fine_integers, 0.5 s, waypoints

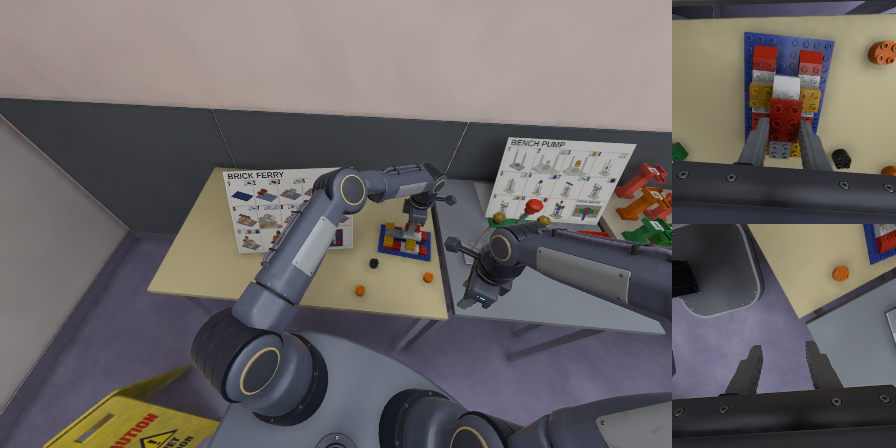R 361 -182 242, 0 0 -100, 99 -16 0, 46. L 622 -34 108, 0 -1 -100, -99 -15 0, 31. Base. Camera 43 25 828, 55 21 -81, 35 -94 0
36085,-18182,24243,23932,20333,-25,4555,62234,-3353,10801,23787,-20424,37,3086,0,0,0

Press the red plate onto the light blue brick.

36051,-18173,24261,23932,20333,-41,4555,62222,-3360,9840,23813,-20451,-62,2058,4,3,0
